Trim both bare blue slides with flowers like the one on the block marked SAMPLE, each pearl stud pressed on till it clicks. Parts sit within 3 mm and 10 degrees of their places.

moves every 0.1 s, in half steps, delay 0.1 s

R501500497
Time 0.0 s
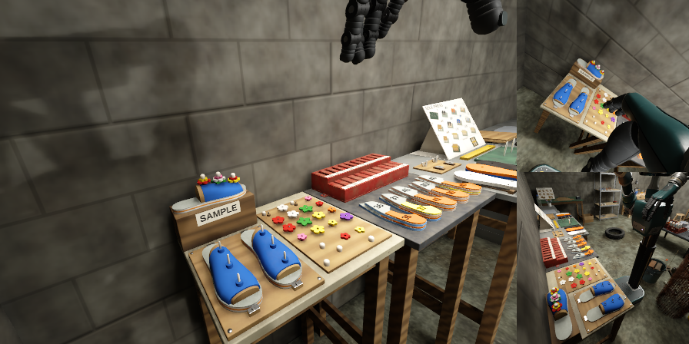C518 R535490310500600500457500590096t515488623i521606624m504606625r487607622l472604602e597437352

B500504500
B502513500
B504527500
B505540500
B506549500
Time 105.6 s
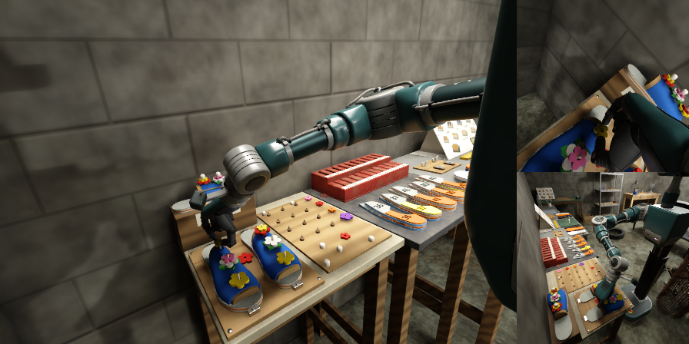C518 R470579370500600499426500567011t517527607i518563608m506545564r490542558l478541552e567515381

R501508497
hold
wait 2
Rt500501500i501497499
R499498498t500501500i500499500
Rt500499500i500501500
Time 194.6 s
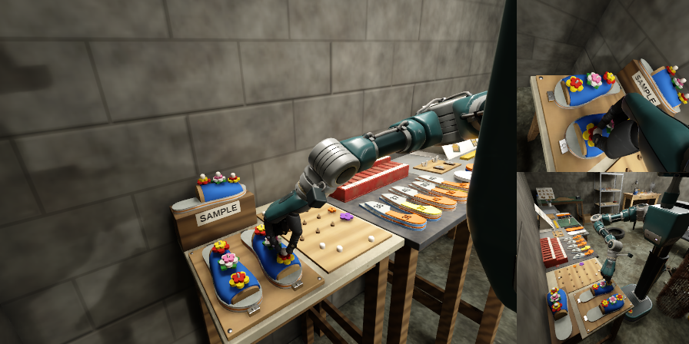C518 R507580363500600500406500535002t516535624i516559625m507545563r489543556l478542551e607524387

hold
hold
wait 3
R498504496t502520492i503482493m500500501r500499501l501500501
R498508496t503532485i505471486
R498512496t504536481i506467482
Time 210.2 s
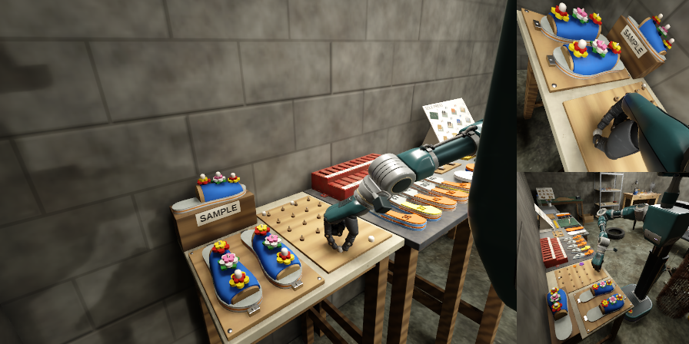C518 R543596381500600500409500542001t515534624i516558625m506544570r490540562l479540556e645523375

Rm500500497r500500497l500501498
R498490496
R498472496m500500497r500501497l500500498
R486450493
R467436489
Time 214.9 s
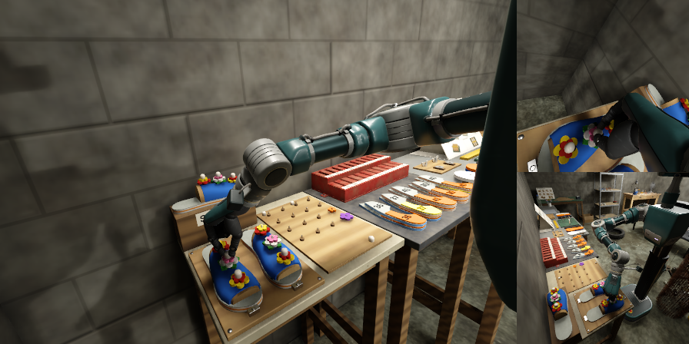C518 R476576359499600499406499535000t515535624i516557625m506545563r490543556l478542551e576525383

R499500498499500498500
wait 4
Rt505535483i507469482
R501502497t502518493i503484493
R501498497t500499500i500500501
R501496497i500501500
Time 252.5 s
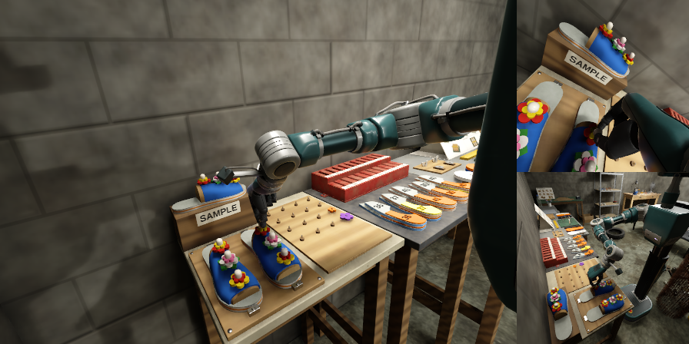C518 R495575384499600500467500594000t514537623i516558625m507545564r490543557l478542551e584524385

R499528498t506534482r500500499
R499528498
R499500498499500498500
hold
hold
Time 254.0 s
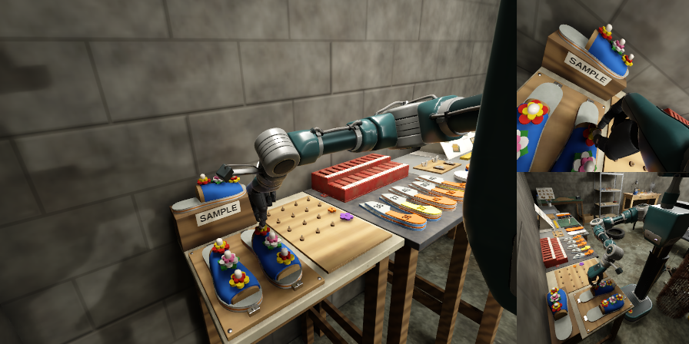C518 R495573384499600500467500594005t515533624i516562625m506545571r490540563l479540556e584524385

R501452493t500499500r500500501l500500502
R508432483t501496500i500504500r500500501l500500502e501466508
R518424470t500490500i500510500e504462509
R526428460t500485500i500515500e503464507
R528444455t500486500i500514500
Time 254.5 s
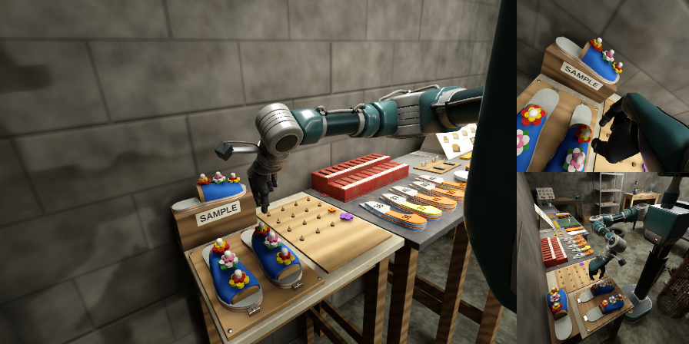C518 R497560381499600500467499594014t515526624i515567625m506544574r490540566l478540559e584518386

R526462456l501499501
R521480464499500498500i500504500e503488503
R515492474e503486503
Re501486502
hold
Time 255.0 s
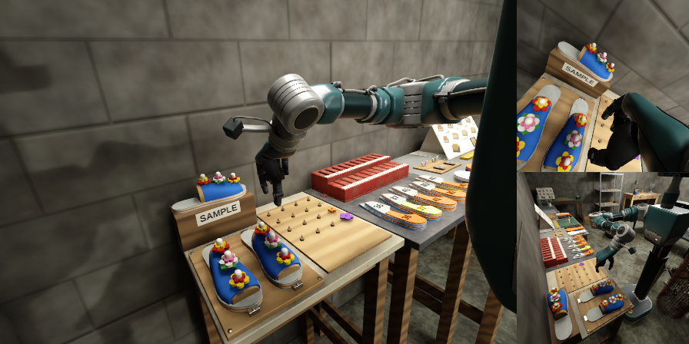C518 R503551372499600500467499594035t515512624i515581625m506544574r490540566l479539560e585513387

hold
R499500498
hold
hold
hold
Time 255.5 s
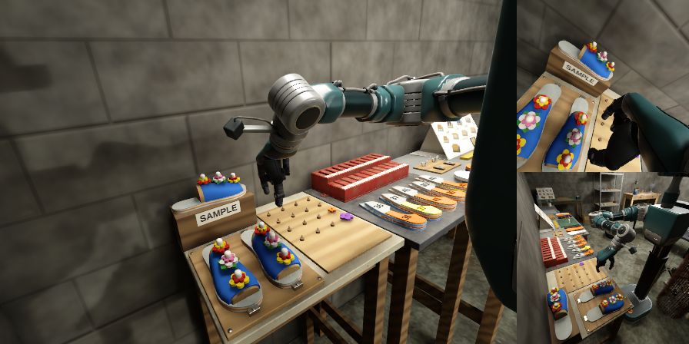C518 R503552372500600500467500594035t515512624i515581625m506544574r490540566l479539560e585512387

hold
hold
hold
hold
hold
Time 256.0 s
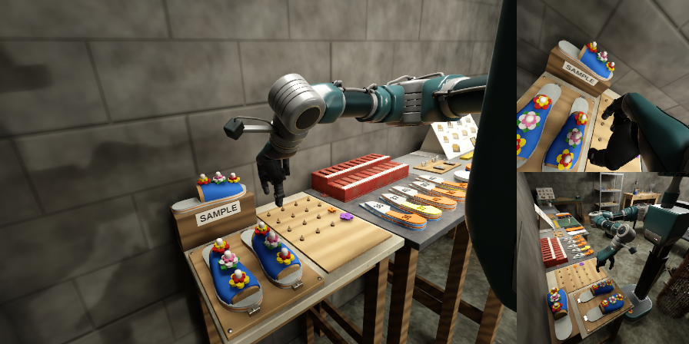C518 R503552372500600500467500594035t515512624i515581625m506544574r490540566l479539560e585512388

done
